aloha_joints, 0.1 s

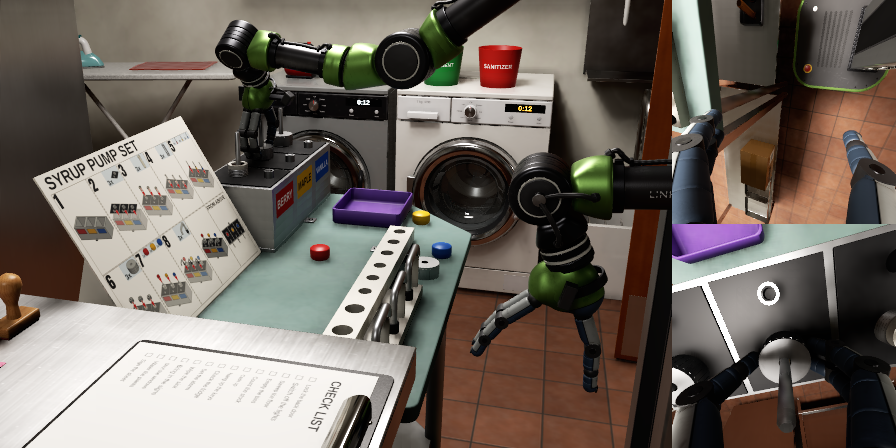R joints 7 46 53 -40 -99 -92, 704 -360 957, 0 1 -100, 18 98 1, 49, tips 0 -33 144, 12 32 146, -12 33 146. L joints -4 -53 138 1 -110 2, 130 218 846, 25 0 -97, -97 3 -25, 126, tips 0 75 145, 12 -74 147, -12 -74 147. Torso joints 661. Base. Camera 181 1076 1340, 23 -91 -34, -97 -24 -1
[-0.065, -0.926, 2.409, 0.011, -1.925, 0.041, 1.00, 0.000, 0.075, 0.145, 0.012, -0.074, 0.147, -0.012, -0.074, 0.147, 0.114, 0.798, 0.922, -0.695, -1.731, -1.613, 0.39, 0.000, -0.033, 0.144, 0.012, 0.032, 0.146, -0.012, 0.033, 0.146, 0.661, 0.000, 0.000, 0.000]

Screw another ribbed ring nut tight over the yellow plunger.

[-0.066, -0.925, 2.408, 0.012, -1.925, 0.043, 1.00, 0.000, 0.075, 0.145, 0.012, -0.074, 0.147, -0.012, -0.074, 0.147, 0.130, 0.641, 1.202, -0.556, -1.420, -2.225, 0.39, 0.000, -0.033, 0.144, 0.012, 0.033, 0.146, -0.012, 0.034, 0.146, 0.661, 0.000, 0.000, 0.000]
